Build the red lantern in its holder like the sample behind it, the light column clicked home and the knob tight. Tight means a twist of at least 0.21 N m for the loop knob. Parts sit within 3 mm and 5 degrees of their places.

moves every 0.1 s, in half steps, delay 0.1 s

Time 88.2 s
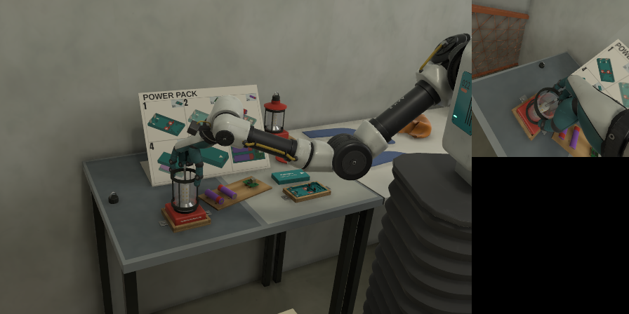C524 R471631510493599489419501559046t515507624i515591626m507545563r490543555l478542551e572603492

R504512498
R502510498
hold
hold
hold
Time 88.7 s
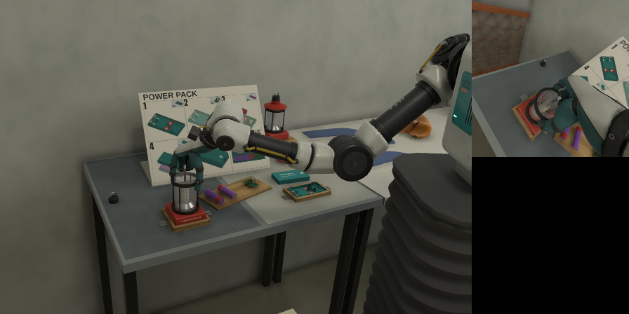C524 R471634510493599489419501559046t515507624i515591626m507545563r490543555l478542551e572604493

hold
hold
R502500500
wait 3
R500498500t500505500i500496500
R498498502t501500500i500499500
R498498502t500498500i500502500
R498498502t500496500i500504500
R500496500t499487500i500511499m500499503r500499502l500499501
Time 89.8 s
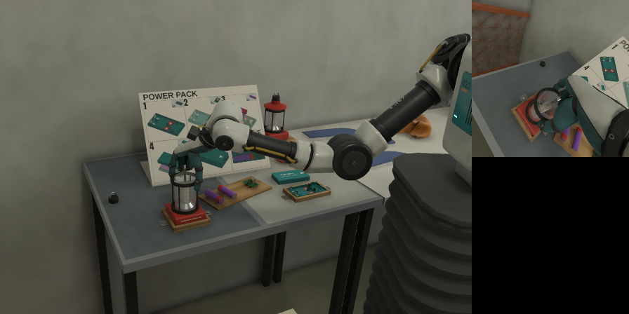C524 R471634511493599489419501559048t515505624i515592626m507545563r490543555l478542551e572603493

R500492498t500487500m500499506r500498506l501497503
R502482498t500491500i500504500r500499504l500499504
R502474498m500500506r500497504l501499503
R502478498m499500506r500499505l501500506
hold
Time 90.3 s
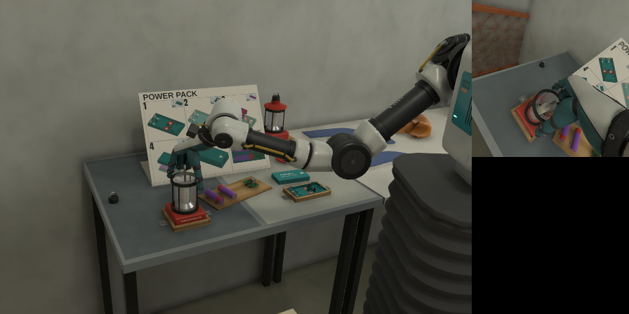C524 R470632511493599489419501559065t515492624i515601625m507544569r490541560l478540554e571603493

hold
R502468498t500505500i500494500m500500501r500500502l500500502
R504438500t500511500i500488500
R506418503502508500500t500511500i500489500
R517428510502516498500t500510500i500489500
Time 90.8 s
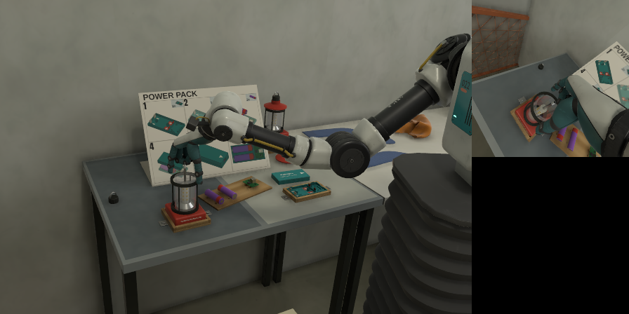C524 R470626511493599489419501559056t515497625i515594626m506543574r490540566l479539560e570601493

R540450533502526498500t500510500i500490500
R564474561504532498500t500509500i500496500
R582496583504534498500t500503500i500496500
R587502590504532498500t500502500
R587508590502528498500t500500499
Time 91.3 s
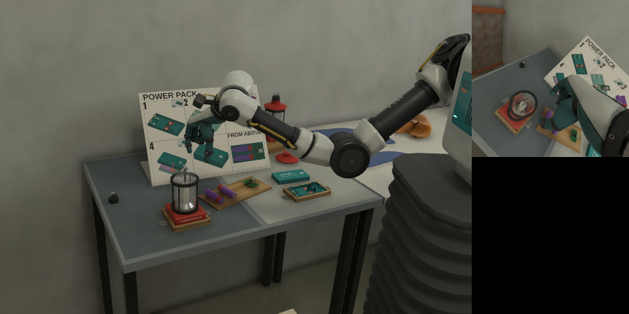C524 R481617522492599492433501574037t515511625i515582626m506543574r490540566l479539560e572604496

R587510590502528498500t501505499i501493499m500500498r500500498l500500498
R585512591502526496500t501500500i500498500m500500501r500501500l500499500
R584510593502524496500t500501500i500501500m500500501r500500501
R584512593502522496500r500500501l500500501
R584512593502522498500
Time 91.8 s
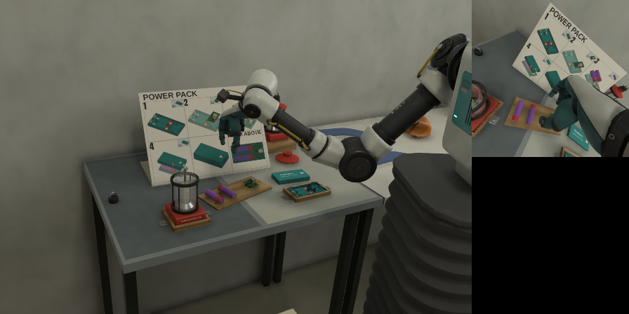C524 R501620545493600495451501587033t516513624i515578625m506543574r490540566l479539559e583613512

R582514593502522498500
R582514595502522498500
R580514595502522496500
R580514593502522496500
R578516595502524496500
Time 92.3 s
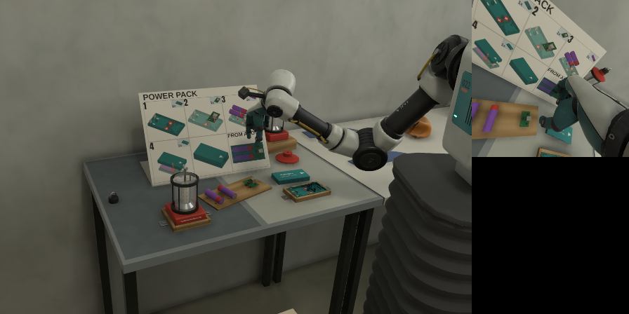C524 R520624568494600497468501595033t515514624i515580625m506543575r490540566l478539560e601615537

R576516594502522498500
R576518596502524498500
R576520598502524498500
R572524596500526496500
R570528596500526496500
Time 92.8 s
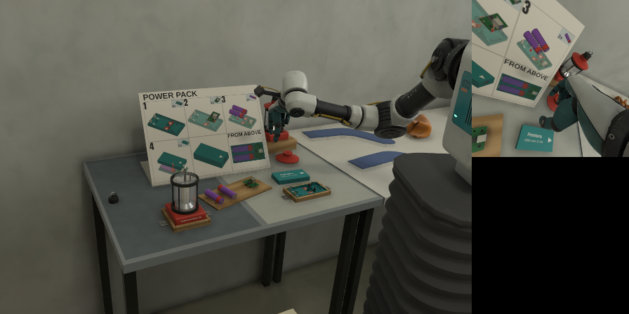C524 R538629592496600499487500599033t515514624i515580625m506543575r490540566l478539560e623600565

R567538593500530496500
R561544585502532496500
R544548563502530496500
R525546537502524496500
R510532513500514498500
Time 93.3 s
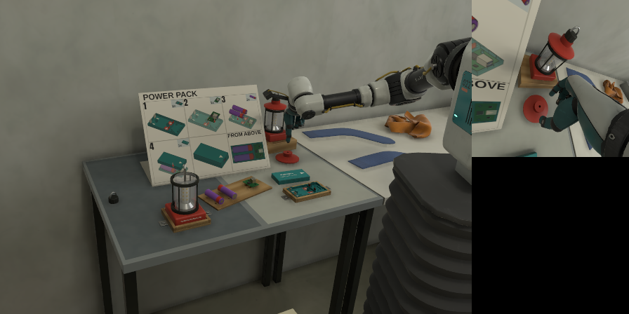C524 R553639613499600500511500599033t515514624i515580625m506543575r490540566l478539560e631583577

hold
R502498498
hold
hold
hold
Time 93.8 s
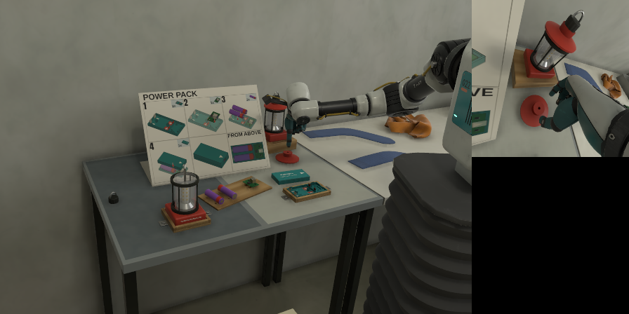C524 R554643615500600500518500598033t515514624i515580625m506543575r490540566l478539560e630589573

hold
hold
hold
R498496496
hold
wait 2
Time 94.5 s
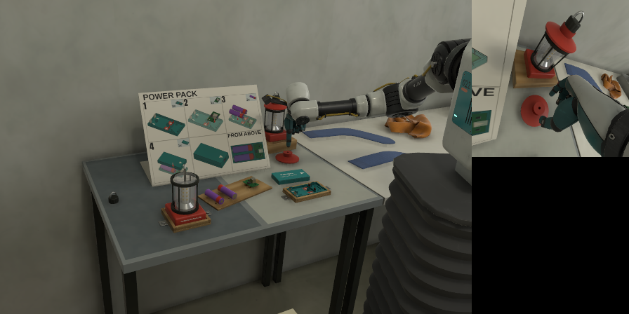C524 R554643615500600500517500598033t515514624i515580625m506543575r490540566l478539560e630590573

R502520500
R500542500
R502554498
R500546496
R500534498
R500522498
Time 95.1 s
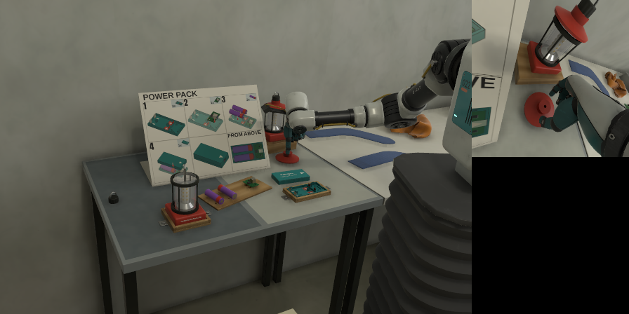C524 R554652615500600499517501598033t515514624i515580625m506543575r490540566l478539560e628597567

R500510498
hold
hold
hold
Rt500505500i500495500
hold
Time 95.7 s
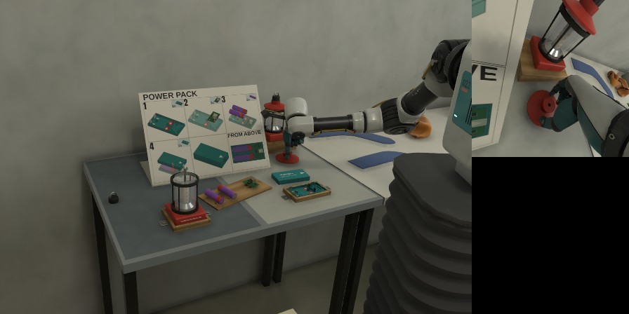C524 R554656615500600500517500598033t515514624i515580625m506543575r490540566l478539560e627600565

Rt500505500i500495500
Rt500504500i500495500
Rt500504500i500495500
Ri500495500
Rt500503500i500495500
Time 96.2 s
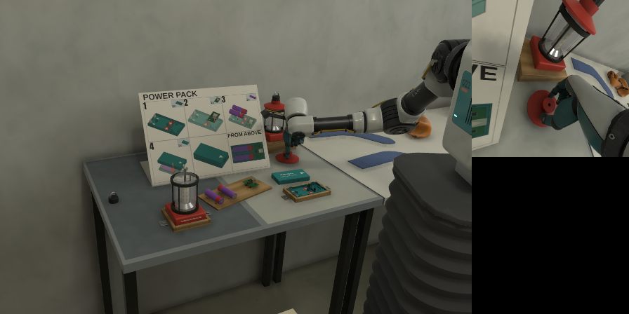C524 R554656615500600500517500598022t515521624i515572626m506543575r490540566l478539560e627600565

Rt500504500i500495500
Ri500494500
Rt500504500i500494500
Rt500499500i500493499
Rt500501500i500497499
Rt500506499i500493498m500500499l501500499
Rt501512498i501491498m500500497r500500497l501500497
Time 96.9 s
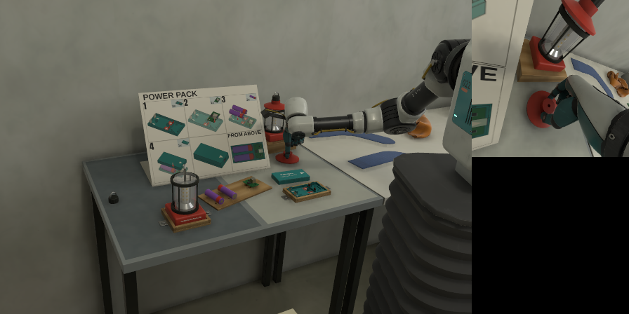C524 R554656615500600500517500598018t515522625i515566626m506543575r490540566l478539560e627600565

Rt501515497i502488497
Rm500500497r500500497
Ri502488497m500500497r500500497l501500497
Rm500500497
Rm500500497r500500497
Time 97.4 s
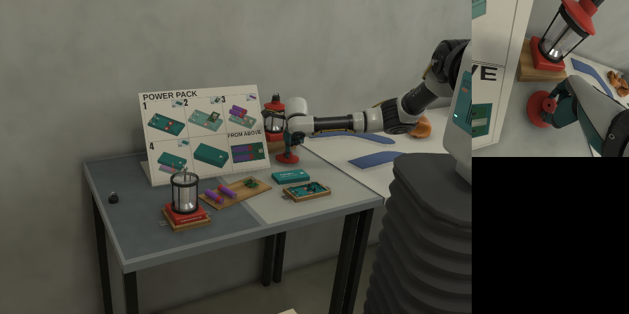C524 R554656615500600500517500598016t515524624i515566626m506544570r490540562l479539556e627600565

Rt500512497m500500497r500500497l500500498
hold
R502494498t501512497m500500497r500501497l500500498
R501478492500498500500
R502456482500496502500m500500497l500501499
R497436454502488504500
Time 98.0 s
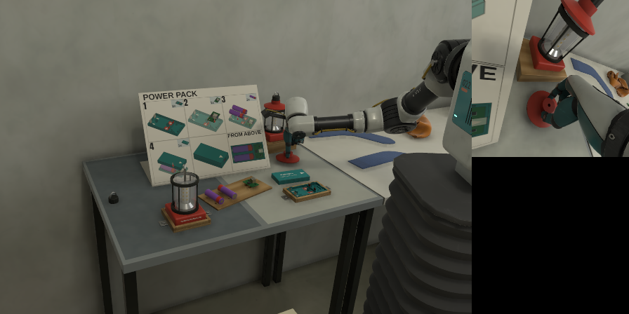C524 R554655615500600500517500599016t515524624i515566626m506544565r491540558l479539553e628599566

R493432426503478506500m500501498r499501499l500501499
R479436406500470504500
R464444400500468502500
R446454400500466500500r500502499l500501499
R434462403500464498500
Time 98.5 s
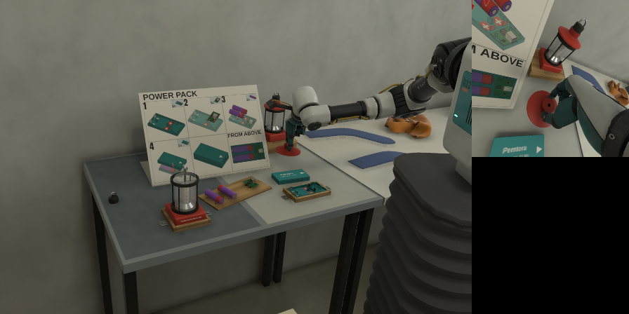C524 R551641599496600501499499600016t515524624i515566626m506545563r490541557l479540551e634591572

R427466408500464498500
R421466411502464498500
R417466413502464498500
R416466417502462496500
R416466419502462496500
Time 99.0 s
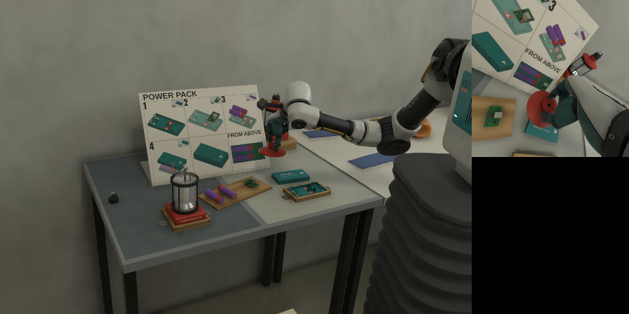C524 R534632577498600501470499595016t515524624i515566626m506545563r490543556l478541551e618613549

R416464423502464498500
R416460423502466498500
R416456423502464500500
R418456423500464500500
R421456425500466500500
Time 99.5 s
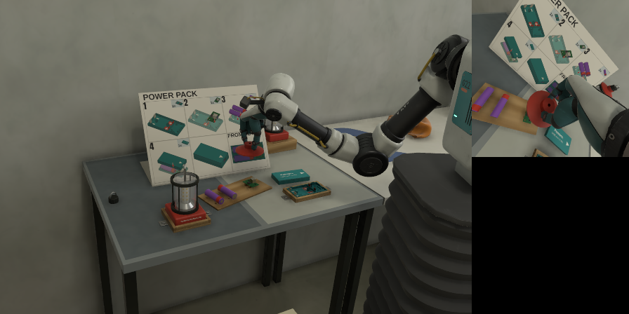C524 R513624558500600502443499582016t515524624i515566626m506545563r490543556l478541551e595617526

R418454423500466500500
R420454421498466500500
R422458419498466502500
R424460418498468502500
R424468416498468500500
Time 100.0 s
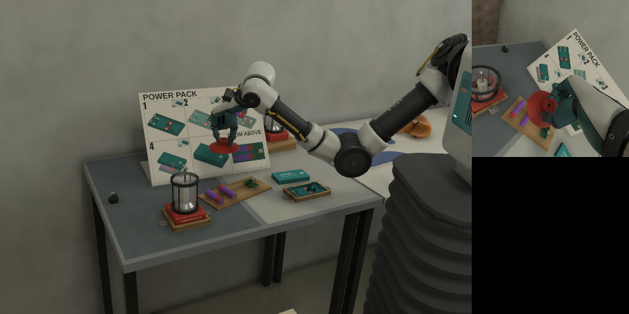C524 R493614539500600501422500562016t515524624i515566626m506545563r490543556l478541551e578609510

R425472412498468500500
R427486410498470500500
R433498411498474502500
R447508424498480500500
R463512442500486502500
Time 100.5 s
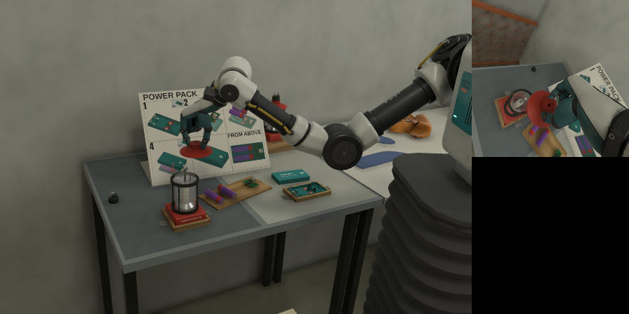C524 R475610518501600500409501541016t515524624i515566626m506545563r490543556l478541551e567598497

R482508470
R494504487
R502498498500500500500
hold
hold
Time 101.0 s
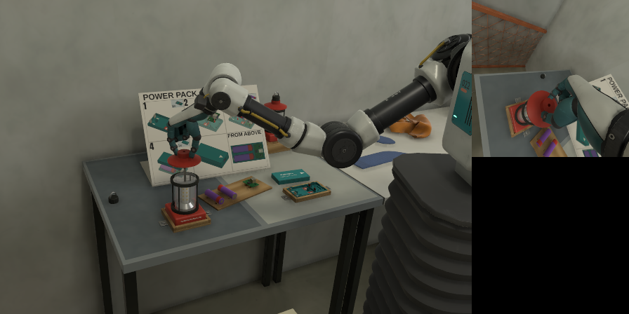C524 R470612511501600500406501535016t515524624i515566626m506545563r490543556l478541551e565596493

hold
hold
hold
R504496500
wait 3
R504498498500500504500
R506502497501500506500
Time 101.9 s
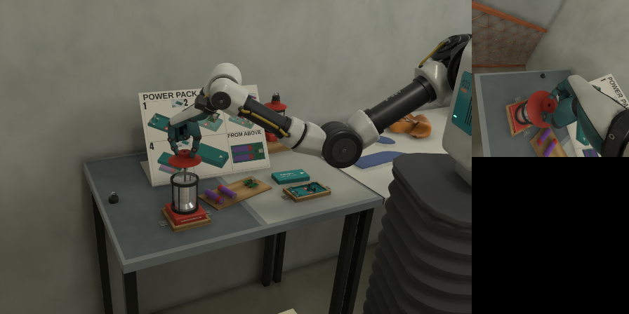C524 R470612511501600500406501535016t515524624i515566626m506545563r490543556l478541551e565596493

R505510495
R504516498
R502522498
R502520498
R502512498
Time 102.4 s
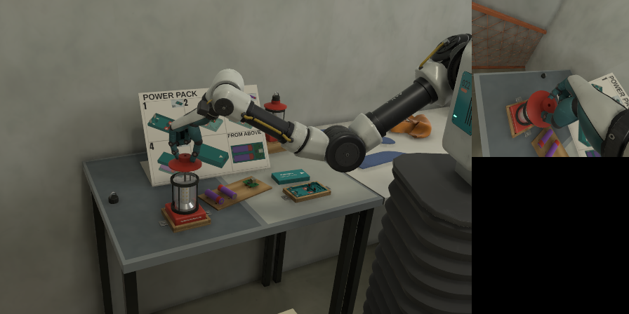C524 R470616511498600500406498535016t515524624i515566626m506545563r490543556l478541551e567598493

hold
hold
hold
R502498498502500502500
R502502498
R502514498
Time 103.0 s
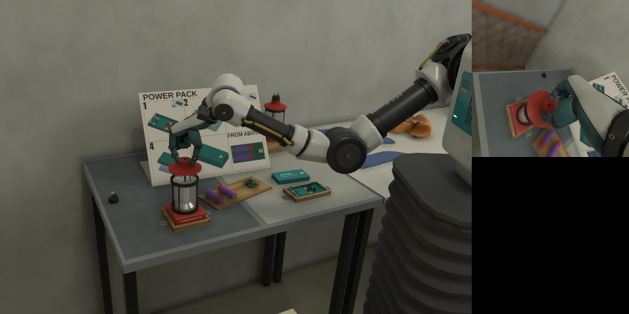C524 R470618511498600501406498535016t515524624i515566626m506545563r490543556l478541551e568599493

R502522498
R502528498
R502524498
R502514498
hold
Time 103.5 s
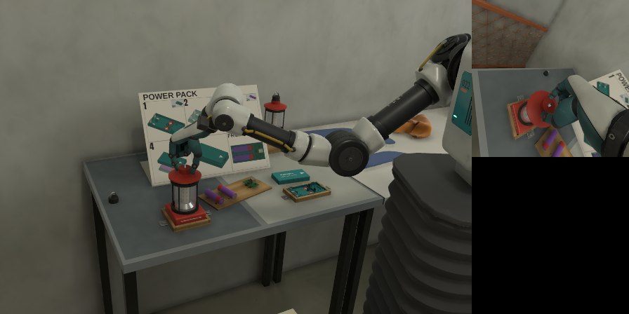C524 R470624511498600501406498535016t515524624i515566626m506545563r490543556l478541551e569601493

hold
Rt501509498i501490497
Rt500503499i500497499
Rt500499500i500501500
Rt500497500i500503500
Rt500495500i500505500
Rt500487500i500515499m500499505r500498504l500500503
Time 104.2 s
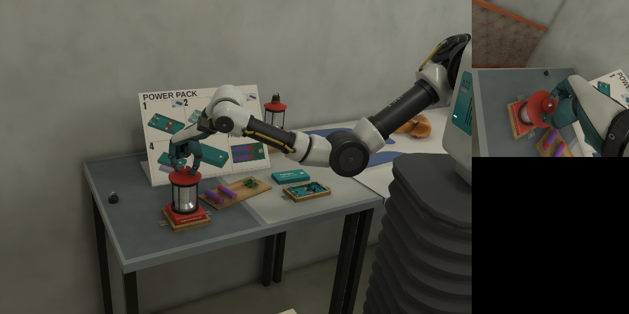C524 R470624511498600501406498535020t515522624i515568626m506545563r490543556l478541551e570601493

Rt500491500i500512500m500498507r500499504l500499503
Rt500495500i500508500m500498508r500498507l501498506
Rm500500506l500499504
Rm500501504r500500504l500500503
Rm500501503r500500502l500500502
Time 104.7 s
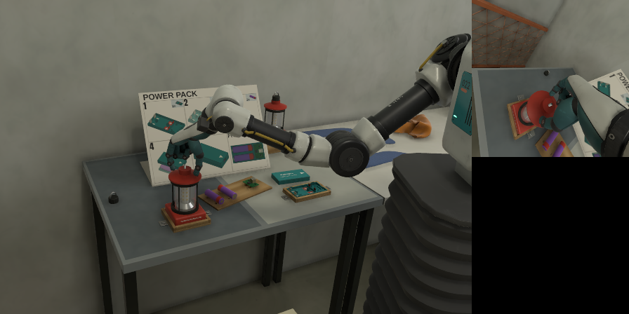C524 R470625511498600501406497535034t515513624i515581626m506543572r490541563l478540556e570601493

Rr500500502
R502492498
R502480498r500500502l501500501
R502468498r500499501
R504454498
R504446498l500499501
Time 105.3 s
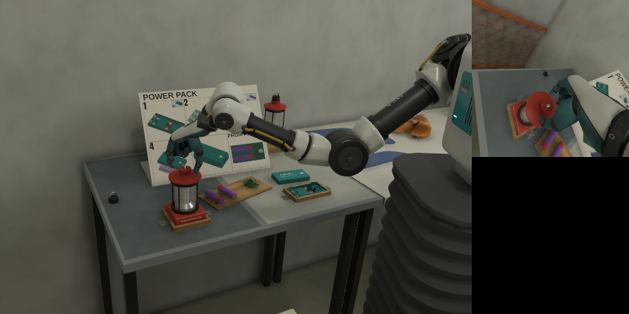C524 R470622511498600501406497535034t515513624i515581626m506544574r490541566l479540559e569600493

R502450498
R502466498
R502482498
hold
hold
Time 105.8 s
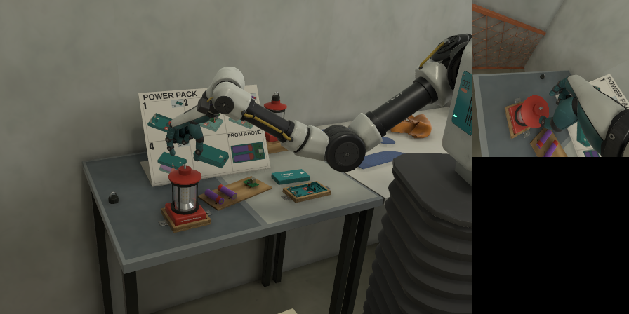C524 R470613511498600501406497535034t515513624i515581626m506544574r490540566l479539560e567598493

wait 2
Rt500497501i501503501m500500505
Rt500490501i503512501m499505522
Rt500481500i505519500m498528544
Rt500479498i506518498m499552544
Rt500484498i506513498m499553528
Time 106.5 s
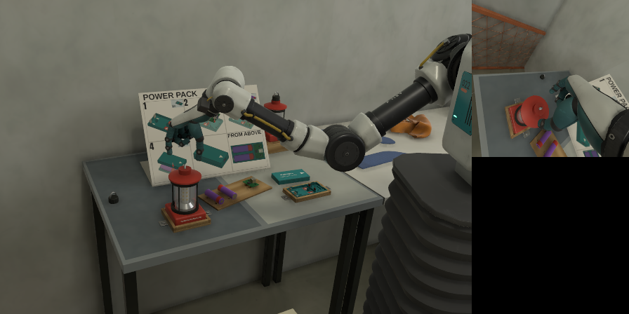C524 R470613511498600501406497535051t515504625i518592627m505548597r490540566l479539560e567598493

Ri504507498m502539508
Rm502518500
Rm502508500
hold
R502496502t500505501i500497500m500493500
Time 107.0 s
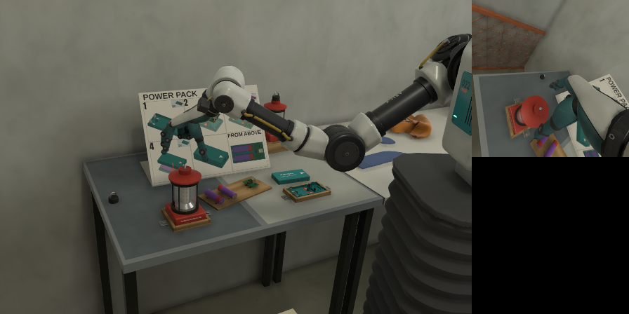C524 R470613511498600501406497535096t515488623i523602626m506605625r490540566l479539560e567598493

R509494521500502500500t500511501i500491500m500488500
R517492544502506498500t500515501m500488500
R527496573502508498500t500513500m500488500
R533500591t500512500i501494499m500488500
R536508602500506500500t500513500i500491500m500488500
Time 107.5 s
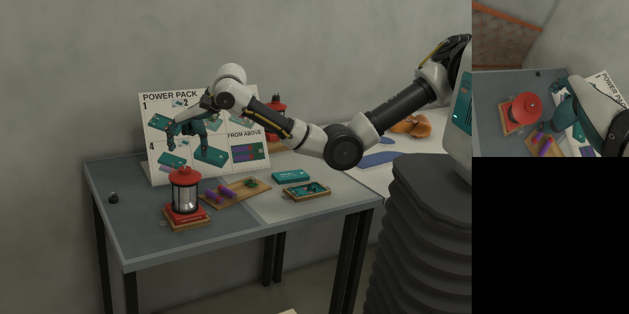C524 R473613518499600501407498537075t515502624i523592626m506593625r490540566l479539560e567599498

R539510606502506500500t500506500i500490500m500490500
R539512606502506498500t500504500i500491500m500495500
R539510604502506498500t500503500i500496500m500496500
R539512604502506498500t499500500i500500499m500499500
R540514602502506500500t500505500i500499500m500496500r500501499l500501499
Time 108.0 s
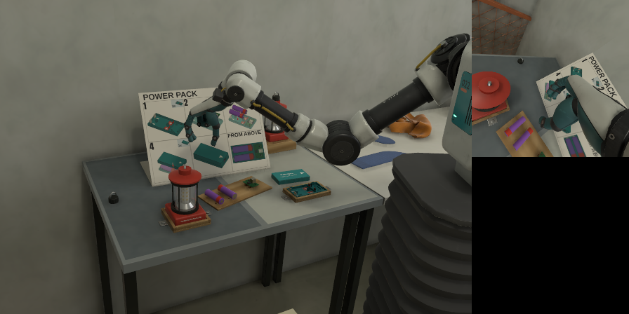C524 R481616544500600502409499542052t515513624i524580626m506580625r490540566l479539560e573603517

R540518600502506498500t500501500i500498500m500499500r500501500l500501500
R537518594502508498500t500504500i500497500m500498500
R529520575502508498500t500499500i500499500m500501500r500500501
R523522554502508500500
R513514525502504500500t500499500
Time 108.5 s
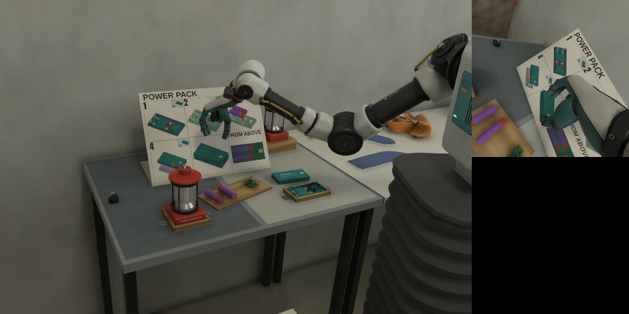C524 R489621568501600503412500547046t515516624i523578625m506577625r490541566l478540559e581604535

R507504509m500501500
hold
R502496498
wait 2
B500500501
B502499508
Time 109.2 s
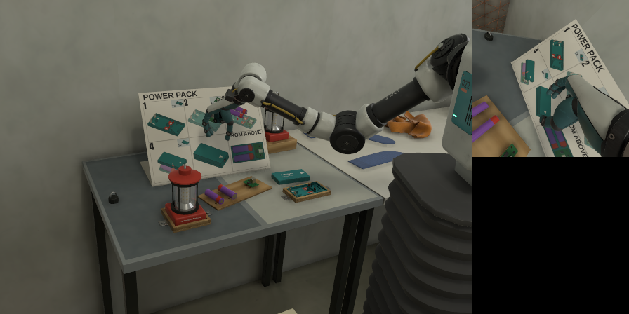C524 R491623572502600504412500548048t515515624i524578626m506578625r490540566l478540559e583604537

B507496521
B513493536
B518491549
B521490560
B524489570
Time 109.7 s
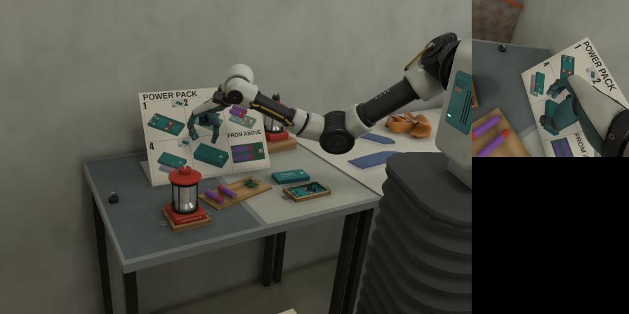C524 R477623560501600504408499540048t515515624i524578626m506578625r490540566l478540559e571604534

B526488575
B527487576
B526488574
B524489570
B521490562
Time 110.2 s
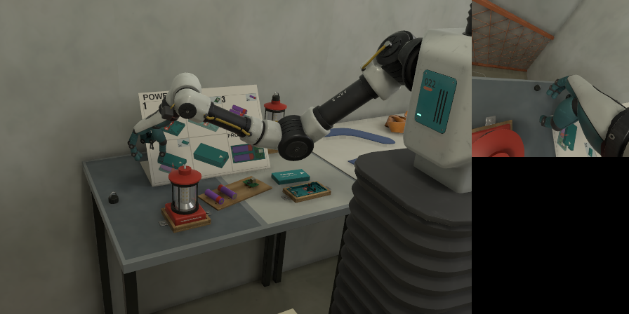C524 R441623521500600504401500515048t515515624i524578626m506578625r490540566l478540559e540604521

B517491550
B513494536
B507496521
hold
hold
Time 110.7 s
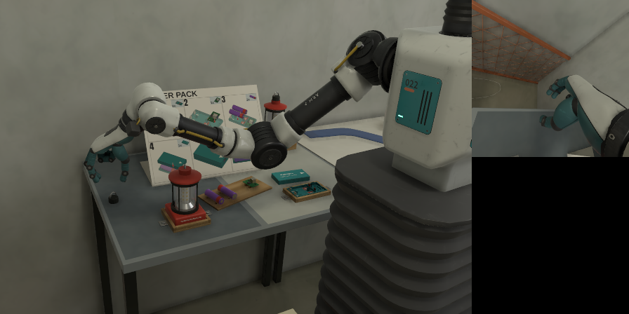C524 R425623493500600505400500499048t515515624i524578626m506578625r490540566l478540559e523604509

hold
hold
hold
hold
hold
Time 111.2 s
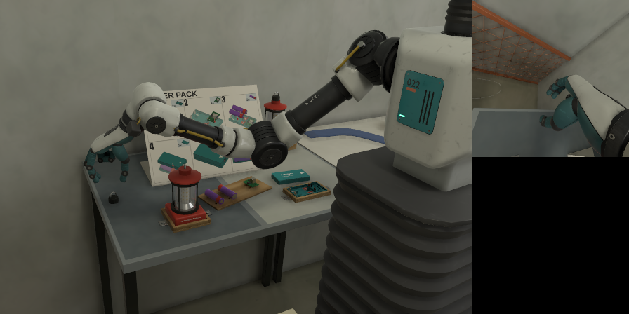C524 R426623493500600504400500499048t515515624i524578626m506578625r490540566l478540559e523604508

hold
hold
R499508522498498500500
R494524547
R489538578498496500500
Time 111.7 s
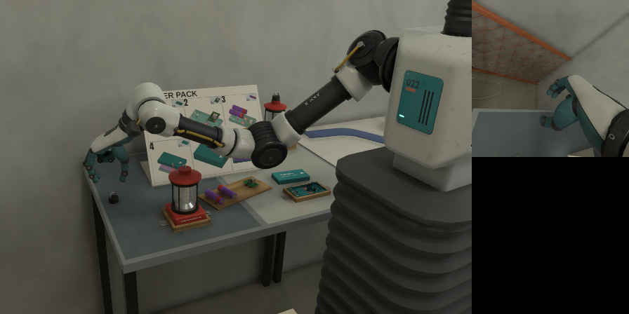C524 R425624494499600504400500498048t515515624i524578626m506578625r490540566l478540559e523604510

R485544592498496500500
R482548603496496500500
R480550603496496500500
R478550601498496500500
R479552593498496500500
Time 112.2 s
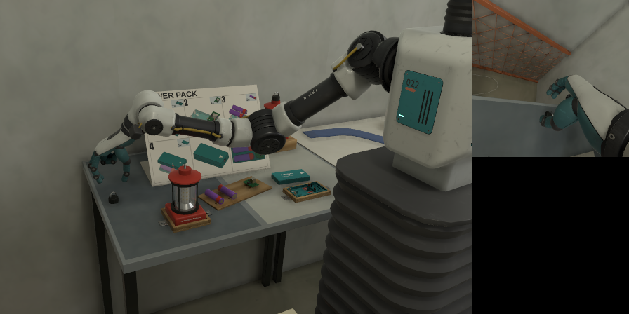C524 R421635516500600501400500495048t515515624i524578626m506578625r490540566l478540559e524601525

R482550571498496500500
R489542546
R496526521500498502500
hold
hold
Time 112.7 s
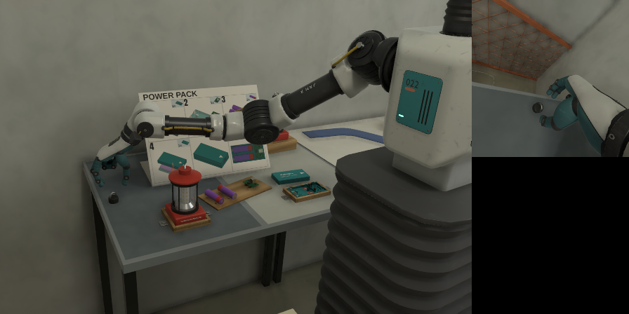C524 R416647531501600500400501492048t515515624i524578626m506578625r490540566l478540559e521596528

hold
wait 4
R504496498
hold
hold
hold
